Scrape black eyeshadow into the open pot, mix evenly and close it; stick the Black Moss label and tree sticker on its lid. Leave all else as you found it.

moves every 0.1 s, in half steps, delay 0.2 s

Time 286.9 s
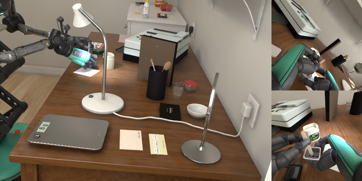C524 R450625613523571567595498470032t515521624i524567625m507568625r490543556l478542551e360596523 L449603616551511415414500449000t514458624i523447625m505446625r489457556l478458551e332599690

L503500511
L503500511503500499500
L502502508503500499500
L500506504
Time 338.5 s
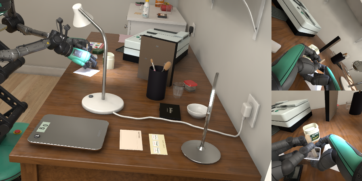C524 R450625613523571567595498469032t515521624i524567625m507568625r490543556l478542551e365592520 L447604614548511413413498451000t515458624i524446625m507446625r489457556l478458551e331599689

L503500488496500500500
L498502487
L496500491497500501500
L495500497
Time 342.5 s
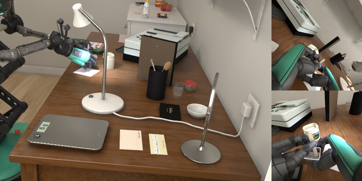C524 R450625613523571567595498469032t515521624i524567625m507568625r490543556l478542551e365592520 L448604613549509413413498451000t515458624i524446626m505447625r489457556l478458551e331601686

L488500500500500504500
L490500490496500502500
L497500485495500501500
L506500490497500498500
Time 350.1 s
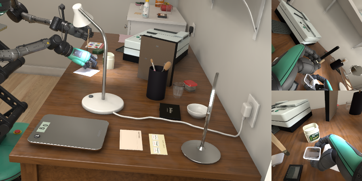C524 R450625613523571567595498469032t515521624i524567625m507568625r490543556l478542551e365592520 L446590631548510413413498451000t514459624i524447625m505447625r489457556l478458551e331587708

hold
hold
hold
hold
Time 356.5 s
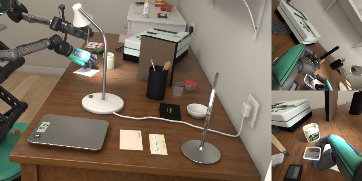C524 R450625613523571567595498469032t515521624i524567625m507568625r490543556l478542551e365592520 L446590631548510413413498451000t514459624i523447625m505447625r489457556l478458551e331587708

hold
hold
hold
hold
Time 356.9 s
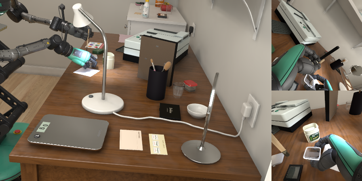C524 R450625613523571567595498469032t515521624i524567625m507568625r490543556l478542551e365592520 L446590631548510413413498451000t514459624i523447625m505447625r489457556l478458551e331587708

hold
Lt501484495i499508497
hold
Rt501519496i499491498m499491498 L499500502
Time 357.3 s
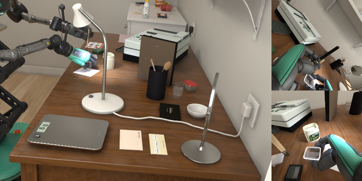C524 R450625613523571567595498469032t515521624i524567625m507568625r490543556l478542551e365592520 L446590631548510413413498451000t514459624i523447625m505447625r489457556l478458551e331587708

Rt501509499i499496499m500496499 L498500531497496501500
Rt500499500i500501500m501500500 L499502571495492501500
R497500501m500501500 L498502591494490503500
Rt500499500i500502500m500502500 L497502597494488503500
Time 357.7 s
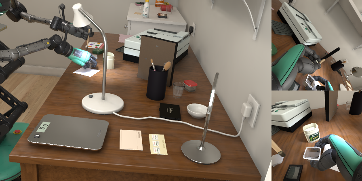C524 R450625613523571567595498469033t515520625i524568625m507569625r490543556l478542551e365592520 L446590636550509414414497450000t514459625i523447625m505447625r489457556l478458551e330587708

R499498502t500499500i500502500m500502500 L498502596494488503500
Rt500497500i500504500m500504500 L498504596494488503500
Rt500492500i500511500m500510500r500498504l500498504 L498502596492488502500
R498498499t500490500i500513500m499512500r500499503l500499503 L498502596492488502500
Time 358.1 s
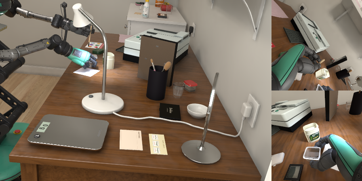C524 R450625613523571566595498469037t515518625i524570625m507571625r490543556l478542551e364592520 L446591654556507417418492444000t514459625i523447625m505447625r489457556l478458551e321581712

R497498501t500494500r500498507l501498506 L498502596494490503500
Rr500499504l501500503 L498502596494490503500t501484493i498509496
R497490498m500502500l500500503 L498502596494488503500
R497478494r500500502l500500502 L499502594494488503500
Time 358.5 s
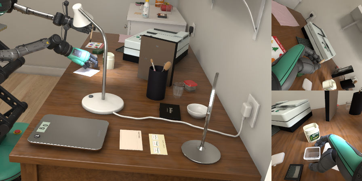C524 R450625613523571567595498469059t515509625i524583625m506583625r490541561l478540556e364592520 L446591678563504422423487437000t514459625i523447625m505447625r489457556l478458551e315576714

R496464491r500500502 L499502566495492501500
R497456489r500500502
R495448493r500500502l500500501 L501498503
R496442500
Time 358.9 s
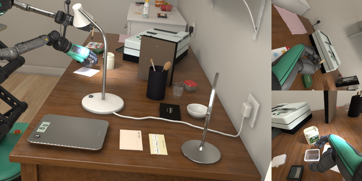C524 R449621612523571567595498469060t515509625i524584625m506584625r490540564l478540558e364591518 L446592695567502426428482433000t514459624i523447625m505447625r489457556l478458551e313571717

R494450510493494500500e529484498
R494468519483488502500
R495480525476484502500
R494484531474484501500
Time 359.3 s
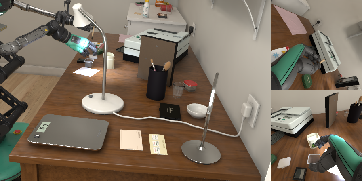C524 R448609612521574564596497471060t515509625i524584625m506584625r490540566l478540559e368589517 L446592695568502427428482433000t514459624i523447625m505447625r489457556l478458551e313571717

R494486534474484501500
R492486537476484502500
R492488537476484502500
R492488537474484501500
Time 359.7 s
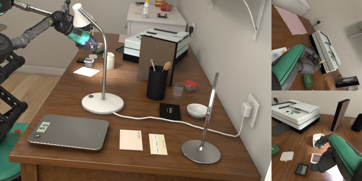C524 R446606618513585551599494484060t515509625i524584625m506584625r490540566l478540559e377585522 L446592695568502427428482433000t514459624i523447625m505447625r489457556l478458551e313571717

R493488535474484501500
R493488535476484502500e539474541
R495492525483490502500
R498496511493496500500
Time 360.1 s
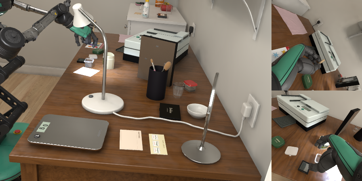C524 R445604626507593535600494497060t515509625i524584625m506584625r490540566l478540559e385582531 L446592695568502427428482433000t514459624i523447625m505447625r489457556l478458551e313571717

R499498502
hold
hold
hold
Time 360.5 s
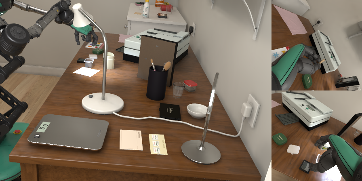C524 R444603628505595530600494501060t515509625i524584625m506584625r490540566l478540559e389579534 L446592695568502427428482433000t514459624i523447625m505447625r489457556l478458551e313571717

hold
hold
hold
hold
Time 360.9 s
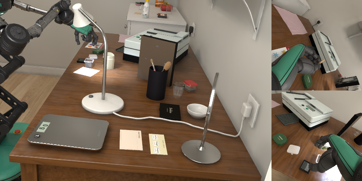C524 R444603628505595530600494501060t515509625i524584625m506584625r490540566l478540559e389579534 L446592695568502427428482433000t514459624i523447625m505447625r489457556l478458551e313571717

hold
Rt500499500i499502500m500499500
Rt500494500i498508501m499487496
Rt500487500i495515500m499470480
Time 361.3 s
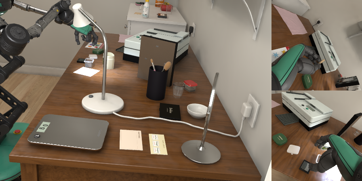C524 R444603628505595530600494501060t515509625i524584625m506584625r490540566l478540559e389579534 L446592695568502427428482433000t514459624i523447625m505447625r489457556l478458551e313571717

Rt500482499i494517499m499465462
Rt500484498i494513497m500475461
Rt500491498m500491474
Rm501497490
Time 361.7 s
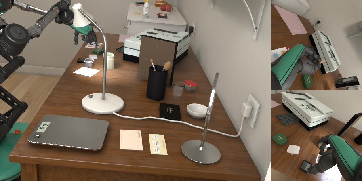C524 R444603628505595530600494501068t515493624i518602625m505549595r490540566l478540559e389579534 L446592695568502427428482433000t514459624i523447625m505447625r489457556l478458551e313571717

Ri499503499m501499493
hold
Lt500483494i498508497m501508496
R499500502t500507502i500497501
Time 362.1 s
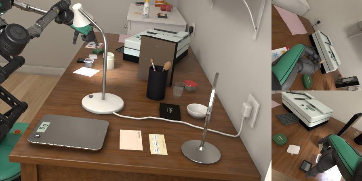C524 R444603628505595530600494501071t515488623i515603625m506544576r490540566l478540559e389579534 L446592695568502427428482433000t514459624i523447625m505447625r489457556l478458551e313571717

R503508511496498500500t500513502i500491502
R507516520493494500500t500515500i500488501 Lm499507497
R509518524490494501500t500512496i500488498
R510518527490494501500t500509492i500490493
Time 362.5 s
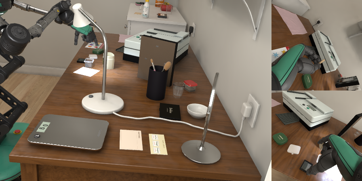C524 R445605629505596528600494502059t515497625i515598626m506544574r490540566l478540559e389579536 L446592695568502427428482433000t514459624i523447625m507447625r489457556l478458551e313571717

R510518527491494499500t501511484i500489485
R508518526489494498500t501509492i500493494
R508518526488494500500t499505500i500494498m500500498r500500499l501500499
R508518526490492501500t499501496i500498495m500499500r500500501l501499500
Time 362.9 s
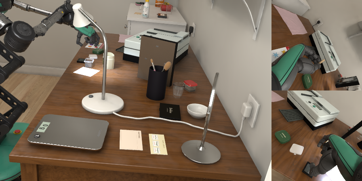C524 R447609635503598521600495508035t516513613i515581615m506544574r490540566l478540559e392578542 L446592695568502427428482433000t514459624i523447625m507446625r489457556l478458551e313571717

R509518524491492499500t499502497i500498498m500499500r499500500
R509520524491494499500t500506496i500495499m500500498r500500498l500500498
R508520526490494501500t500499499i500501498m500501500r500500501l500500501
R507518527488494500500t500501500i500498497m500501500r501500500l500501500e510484535
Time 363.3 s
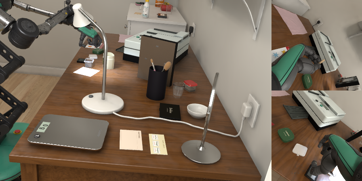C524 R449613640502599513599497513030t515516610i515578612m506543574r490540566l479539559e393576549 L446592695568502427428482433000t514459624i523447625m507446625r489457556l478458551e313571717

R507518527489494498500t501504500i501495497m500500498r500501498l500501498e514476531 Lt502483493i499508497m499508495
R508518526491494499500t500497500i500502500m500500501r500500501l500500501e515472530
R508518526490492501500t500501499i500499499m500499500r499500500l500499500e514468531
R508518523490492501500t500496498i500505498m500500502r500500502l500500501e512468535
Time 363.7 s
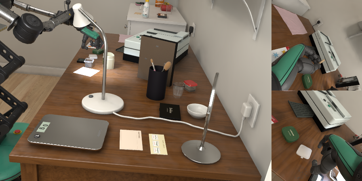C524 R451617645501600506598498518026t515518610i516575610m506544573r490540565l479540558e396573557 L446592695568502427428482433000t514459624i523447625m507446625r489457556l478458551e313571717

R505512515l500500501e506480522
R501502505498500499500e502494508
hold
Rt500499500
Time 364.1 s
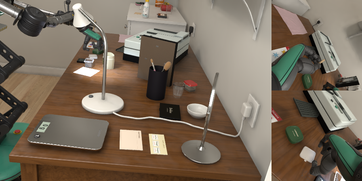C524 R452621649500600500598500522030t516516608i516578608m506544574r490541566l478539559e398567563 L446592695568502427428482433000t514458624i523446625m507446625r489457556l478458551e313571717

hold
hold
hold
hold
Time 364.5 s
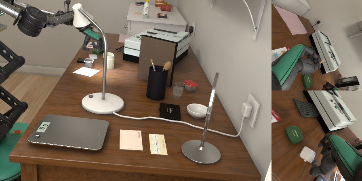C524 R452621649500600500598500522031t516515608i516579608m506544574r490541566l478539560e398567564 L446592695568502427428482433000t514458624i523446625m507446625r489457556l478458551e313571717

hold
hold
hold
hold
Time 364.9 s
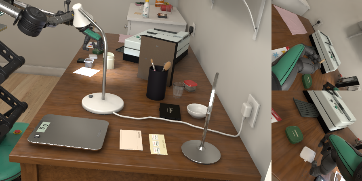C524 R452621649500600500598500522031t516515608i516579608m506544574r490541566l478539560e398567564 L446592695568502427428482433000t514458624i523446625m507446625r489457556l478458551e313571717

R500522500e500498500
R500544500e501496503
R501540498502500501500e499500502
R501528498
